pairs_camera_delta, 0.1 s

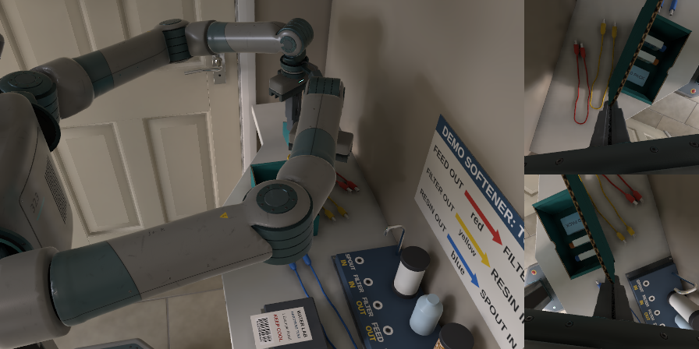R 128 33 1115, 3 73 69, 94 22 -27, 2. L 83 -131 1292, 2 73 69, -74 47 -48, 2. Base. Camera 978, 0 -73 -68

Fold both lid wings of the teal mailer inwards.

R: position x=-9 y=-3 z=+3 rotation rx=+0.5 ry=+11.8 rz=+10.8 grip=-2 | L: position x=-6 y=+5 z=-4 rotation rx=-0.1 ry=-11.4 rz=-10.9 grip=-2 | base forward=+0 left=+0 turn_left=+0.0
